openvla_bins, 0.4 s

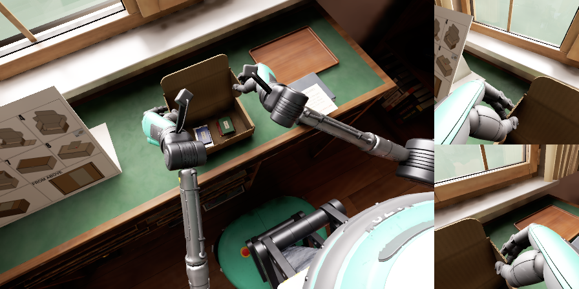R 61 -164 653, -57 3 82, 40 -86 31, 5, tips 21 38 124, 22 62 127, 5 54 126, -10 42 56, -22 42 51. L -124 -81 626, 18 -35 92, 97 19 -12, 5, tips 21 -38 124, 24 -64 129, 5 -54 124, -10 -43 56, -22 -42 51. Base. Camera 1476, -5 -36 -93

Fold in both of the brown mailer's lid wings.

170 137 110 128 128 128 82 125 120 128 128 134 127 129 144 127 128 125 132 128 126 133 113 164 103 128 128 128 84 125 138 128 128 123 125 129 112 128 128 130 135 128 129 132 128 128 128
